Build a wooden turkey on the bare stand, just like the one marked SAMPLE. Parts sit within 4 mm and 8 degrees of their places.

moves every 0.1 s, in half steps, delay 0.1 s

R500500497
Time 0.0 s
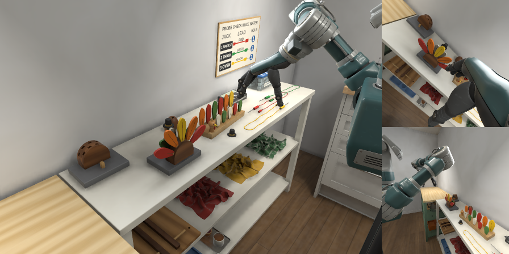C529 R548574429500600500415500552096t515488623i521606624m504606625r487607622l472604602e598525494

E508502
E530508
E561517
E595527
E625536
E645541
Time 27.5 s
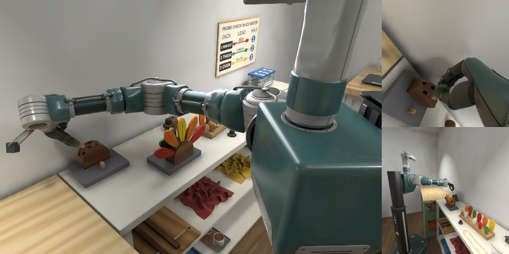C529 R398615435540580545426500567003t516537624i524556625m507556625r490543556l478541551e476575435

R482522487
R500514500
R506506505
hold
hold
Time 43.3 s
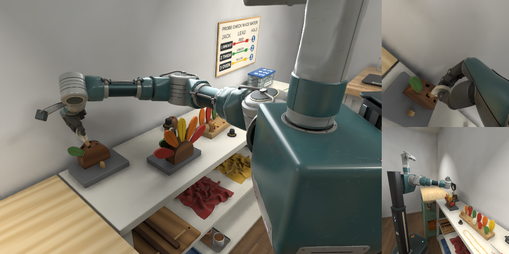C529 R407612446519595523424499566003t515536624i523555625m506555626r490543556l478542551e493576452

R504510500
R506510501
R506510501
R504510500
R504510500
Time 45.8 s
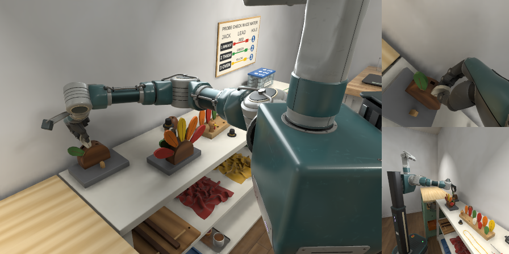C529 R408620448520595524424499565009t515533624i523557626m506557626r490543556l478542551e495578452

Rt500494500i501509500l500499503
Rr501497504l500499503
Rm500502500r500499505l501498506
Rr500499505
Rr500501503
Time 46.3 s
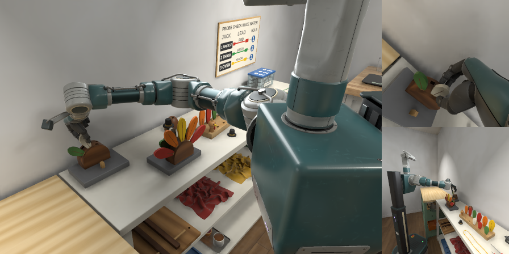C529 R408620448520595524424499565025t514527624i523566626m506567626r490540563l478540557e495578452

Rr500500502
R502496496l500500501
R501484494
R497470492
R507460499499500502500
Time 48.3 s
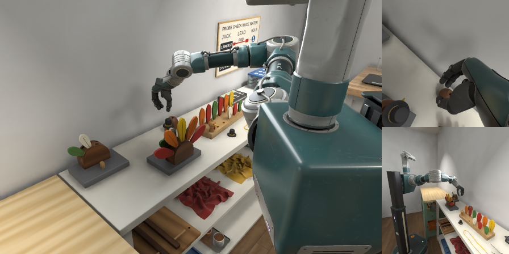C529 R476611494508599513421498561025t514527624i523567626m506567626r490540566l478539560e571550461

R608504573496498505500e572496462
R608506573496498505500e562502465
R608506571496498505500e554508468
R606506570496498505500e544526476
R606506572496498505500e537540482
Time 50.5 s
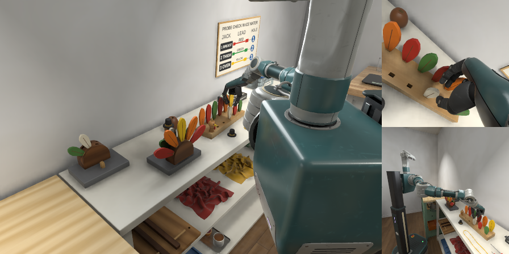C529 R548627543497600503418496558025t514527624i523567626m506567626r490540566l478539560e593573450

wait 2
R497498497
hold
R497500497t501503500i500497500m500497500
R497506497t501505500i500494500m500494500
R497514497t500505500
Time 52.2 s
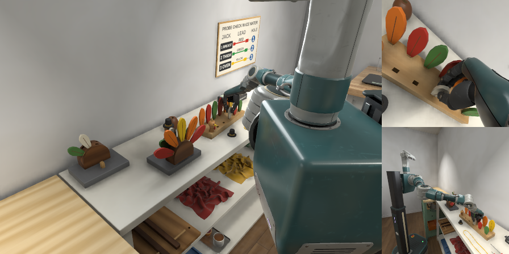C529 R547637542497600502418497558004t515536624i523555626m506555625r490540563l479539557e591578451

R498486495r500500497l501500498
R498474495l500500498
R493460490r500500497l500500498
R483448479
R464442457499500502500r500501497l500501498
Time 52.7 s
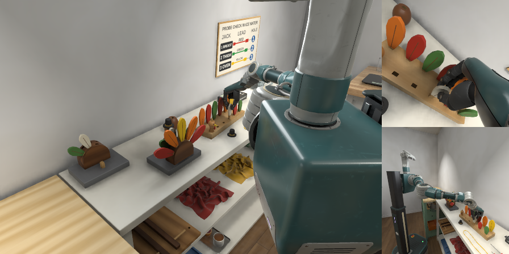C529 R545629541497600502418497558003t515535624i524554626m506554625r490540559l479539554e594574450

R446442436497502503500
R429448419496502505500
R415454416494502504500t502512496r500501499l500501498e519454487
R406466416494502504500e507456494
R399478417494502504500e493460506
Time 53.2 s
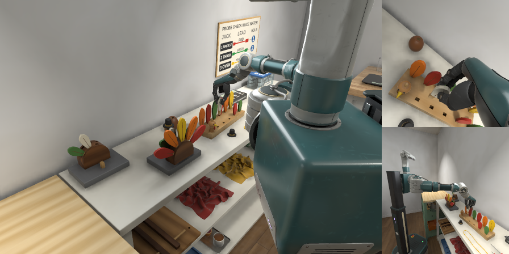C529 R530618524495600499419497559003t515535624i524554626m506554625r490541557l478541552e600565445

R396484420493502506500r499501499e487464509
R396484420493502506500
R396482420493502506500
R394484419494502504500
R393486421494502504500
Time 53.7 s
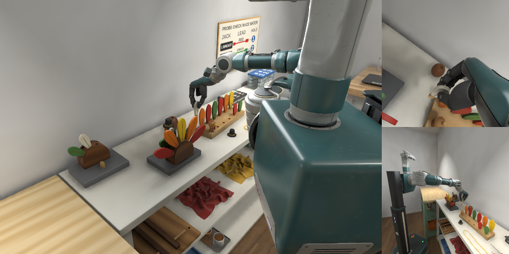C529 R503613504491599494421496561003t515535624i524554626m506554625r490542556l478541551e597553447

R392488423493502506500e449486534
R390492428493504506500e440504541
R388496432496504505500i498493497r500501499e429514545
R385498435496502505500
R385498435493502506500
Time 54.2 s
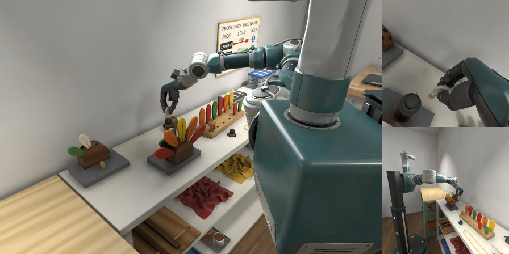C529 R472611484487599490423496563003t515535624i524553625m506554625r490543556l478541551e578551458

R385498435493504506500
R387498435496504505500
R386498437496502505500
R384494441496502505500
R383490447496502505500
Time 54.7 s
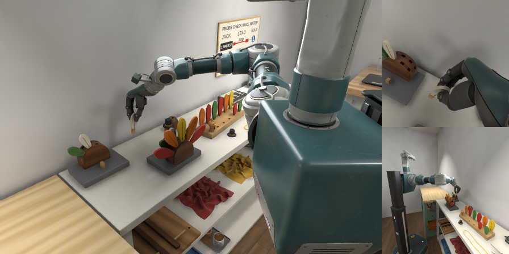C529 R441611468483597485424497565003t515535624i524553625m506554625r490543556l478541551e552558467

R387488453496502505500
R405494463496502505500
R427504471497502503500
R460508482
R485510489
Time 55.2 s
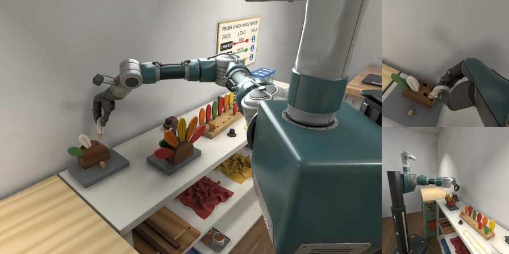C529 R419611460481596482425498567003t515535624i524553625m506554625r490543556l478541551e530566467

R500506496
hold
hold
R502500496m500495498
hold
R502502496499506502500
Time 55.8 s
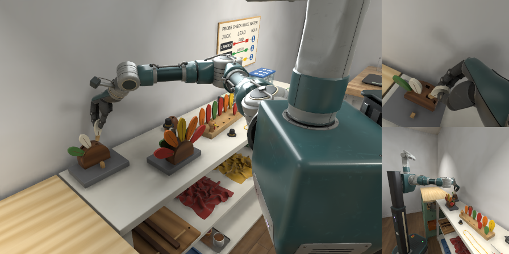C529 R418612459480596482425497567003t515535624i524553625m506554626r490543556l478541551e529566467

R501506498499512502500
R499510497499510502500
R500510496500504500500
R500510496
R500510496
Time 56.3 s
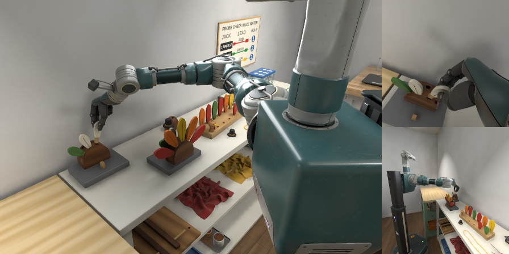C529 R418614459479596483430497571003t515535624i524553625m506554626r490543556l478541551e528567467

R500510496
R500510496
R500510496
R501510494
R501510494
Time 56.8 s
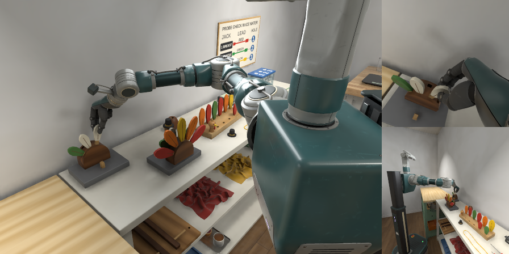C529 R417618459478596483430497571003t515535624i524553625m506554626r490543556l478541551e527567466

R501510494
R500510496
R500508496
R500506496t503512496
hold
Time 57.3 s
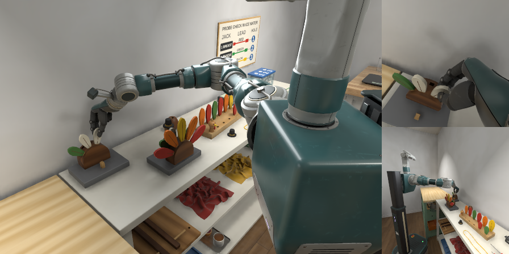C529 R417620458478596483430497571003t515535624i524553625m506554626r490543556l478541551e527568466

R501498498
hold
hold
hold
hold
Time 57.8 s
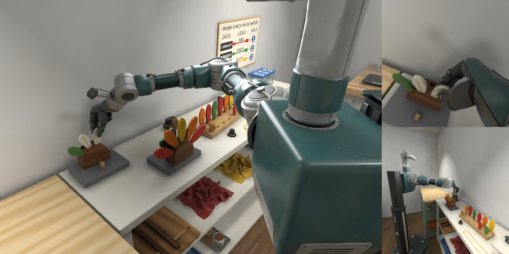C529 R417620458479596483429497571003t515535624i524553625m506554626r490543556l478541551e527568466

hold
Rt502507499i499496499m500497499
Rt500501500i500499500m500499500
Rt500499500i500501500m500501500
Rt500499500i500502500m500502500
Rt500498500i500503500m500503500
Rt500498500i500503500m500503500
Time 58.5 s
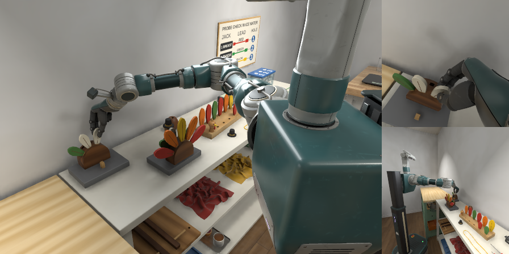C529 R417620458479596483429497571007t515533625i524555626m506555626r490543556l478541551e527568466

Rt500492500i500510500m500510500r500499502l500499502
Rt500494500r500498506l501498505
Rt500497500r500499505l500499504
Rr500499503
Rr500498503l500500502
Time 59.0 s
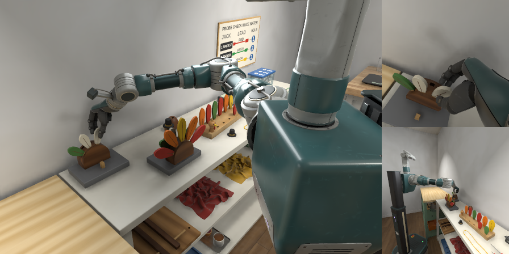C529 R417620458479596483429497571023t515527625i524565626m506566626r490541560l478540555e527568466

Rr500498504
hold
R503496499l501500502
R504486500r500501501
R509470504r500501501
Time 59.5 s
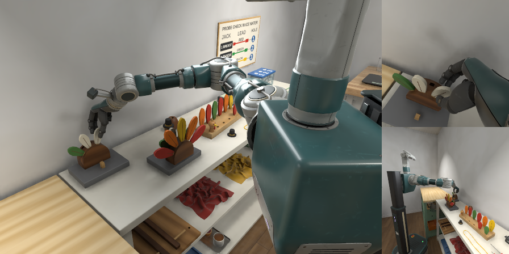C529 R417619458479596483429497571023t515527625i524566626m506566626r490539565l479540558e527568466

R520460514r500501501l500500501
R540460527503500497500
R564470542505498494500
R587482559508498493500l501499501
R602492570510498493500
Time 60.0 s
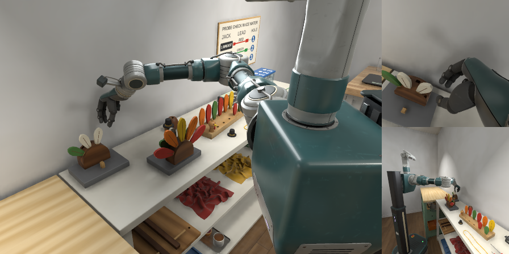C529 R429611467482597486429497570023t515528625i524566626m506566626r490540566l478539559e539562468

R607496573510498492500
R608496573510496492500
R606498572511496490500e586468484
R608498573511498490500e582472480
R608496573509498491500e577472476
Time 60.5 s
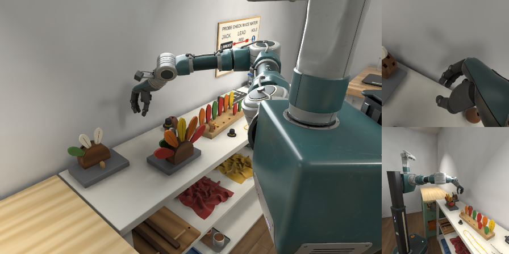C529 R457611487490599495427496568023t515528625i524566626m506566626r490540566l479539560e563553464

R607496575509498491500e571472473
R607496575510498492500e565478472
R608498573511498490500
R608498573511498490500
R605500574510498492500
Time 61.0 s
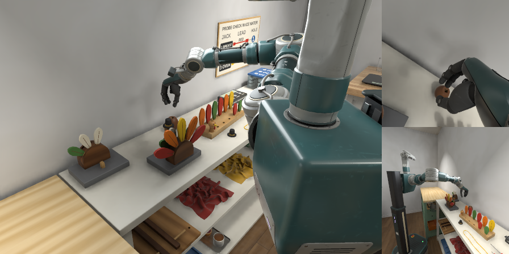C529 R485610507498600503425496566023t515528625i524566626m506566626r490540566l479539560e580546457

R605502574510498492500
R605504574510498492500
R606506572511498490500e531520485
R606508572511498490500e527526488
R606508572511496490500
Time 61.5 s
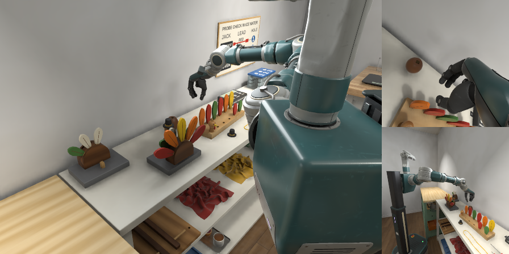C529 R510611525504599511424496565023t515528625i524566626m506566626r490540566l479539560e588547452

R605506574513496491500
R603506573511498490500
R603508573511498490500
R601512572510498492500
R600522570510498492500
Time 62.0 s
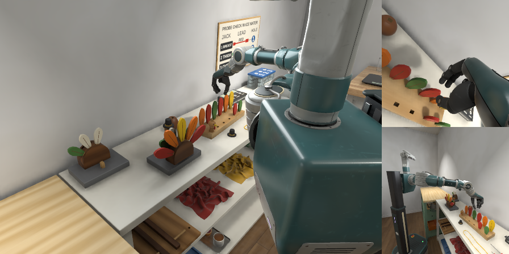C529 R541614547512597521422496562023t515528625i524566626m506566626r490540566l479539560e593557450

R598534569511498490500
R589544560511498490500
R570548549510498493500
R545544531507498494500
R522534514
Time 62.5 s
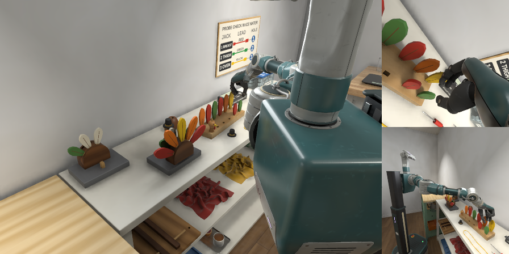C529 R561624561517594528420496560023t515528625i524566626m506566626r490540566l479539560e589568454

R505520502
hold
hold
hold
R498506495t500506500i499493500m500494500
R497516497
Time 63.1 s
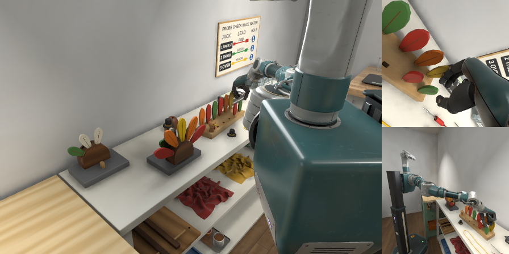C529 R563628563518594529420497560023t515528625i524566626m506566626r490540566l479539560e586573455

R497528497i500493499m500493499
R495536496t500505499i500493499m500493499
R495534496t500505500i500494500m500494500
R495524496m500495500
Rt500501500i500499500m500499500
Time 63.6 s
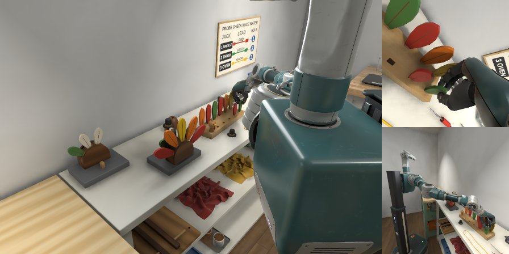C529 R563636563518594529420497560006t515535625i524555626m506556626r490540566l479539560e584577455

R498502495t501505498i499498498m500498498r500500499l500500499
Rt502510496i499496498m499496497r500500497l500500498
Rt502512496i499495498l501500497
Rt501510496r500500497
R498496495t501510497i499494498m500495498r500500497l501501497
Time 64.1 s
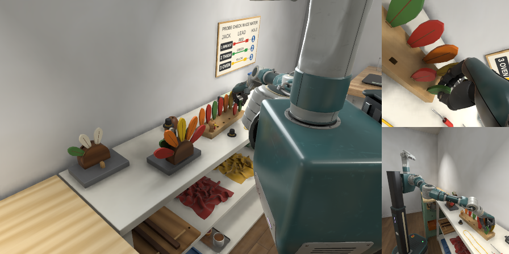C529 R563637563518594529420497560004t515536624i524555625m506555625r490540564l479539558e584578455

R498486495r500500497
R498474495r500500497l500500498
R496454494t501511497r500500497l500500498
R494434493
R491410491r500501497l500501498
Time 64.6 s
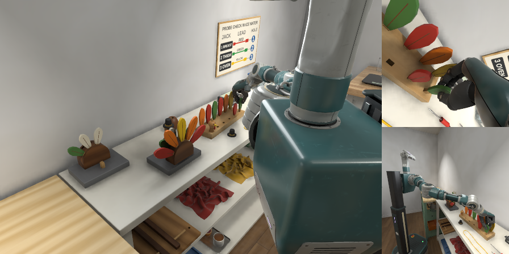C529 R563632562518594529420497560004t515536624i524555625m506555625r490540560l479539554e586575455

R484396486499500502500e508440501
R470398475496500505500e506440501
R452412465493502506500r500501499l500501499
R429442453490502508500
R412472438487502509500
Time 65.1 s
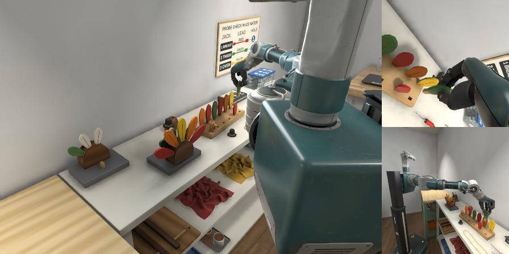C529 R555607557516595526421496561004t515536624i524555625m506555625r490541557l478541552e591558452

R398488430486502511500r499501499l500501499
R393492425485502513500
R394494423485500513500
R393494425483500512500
R393496425483502512500e480478511
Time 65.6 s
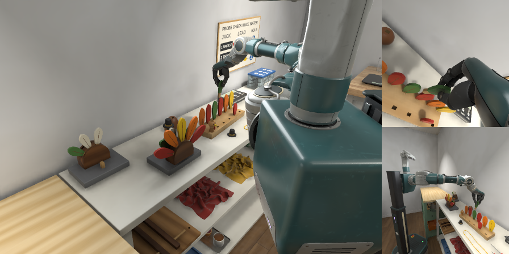C529 R532604541507599515422496562004t515536624i524555625m506555625r490542556l478542551e592553450

R392496424483502512500
R393496425485502513500
R393496425485502513500
R395504426485502513500
R395510426485502513500
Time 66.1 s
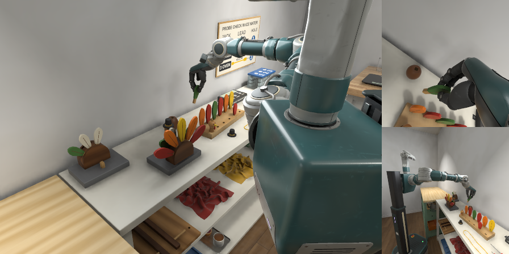C529 R504603522496600501424496564004t515536624i524555625m506555625r490542556l478542551e588547453

R397518427483502512500
R397522427483502512500
R397526427485502513500
R397526427485502513500
R398526425485502513500
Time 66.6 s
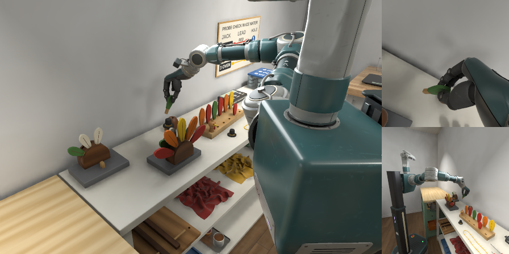C529 R474609502484598487426497567004t515536624i524555625m506555625r490542556l478542551e574547460

R398526425485502513500
R398526425485502513500
R397526427485502513500
R399524428485502513500
R402524429486502511500
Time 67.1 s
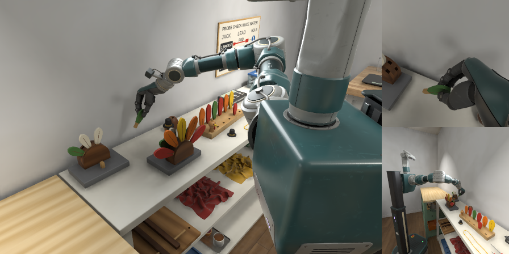C529 R449615485474593476427497568004t515536624i524555625m506555625r490542556l478542551e560552465

R419520437489502510500
R437518450492500507500
R463512466496500505500
R482508481
R497504492
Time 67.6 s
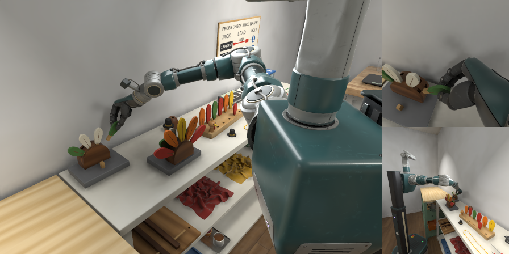C529 R429621470467589468428498569004t515536624i524555625m506555625r490542556l478542551e545560468

hold
hold
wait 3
R505498498
hold
R505498498
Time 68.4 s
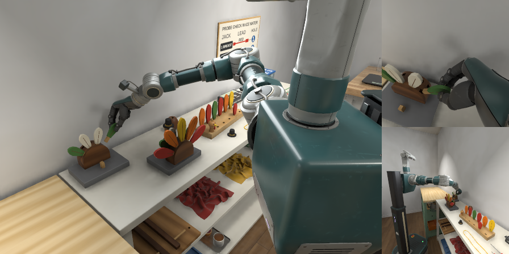C529 R429621470467589468428498569004t515536624i524555625m506555625r490542556l478542551e545560468

hold
hold
R498506495500504500500
R494510493498506499500
R495508491
R500502496500502500500
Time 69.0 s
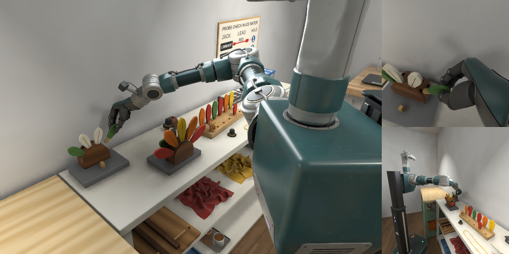C529 R428623469467589468429499571004t515536624i524555625m506555625r490542556l478542551e543561468

hold
hold
hold
hold
R500500496
R499502493
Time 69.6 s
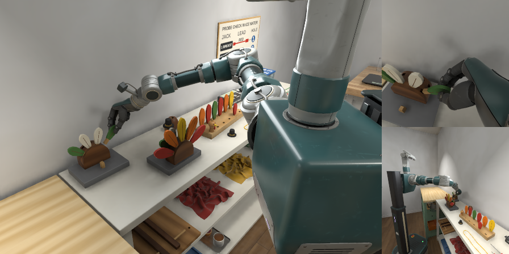C529 R428623469466589468430499571004t515536624i524555625m506555625r490542556l478542551e543561468

R497506492
R495508491
R495508491t501511496i498493497m500496498r500501500
R496506489
R498506490
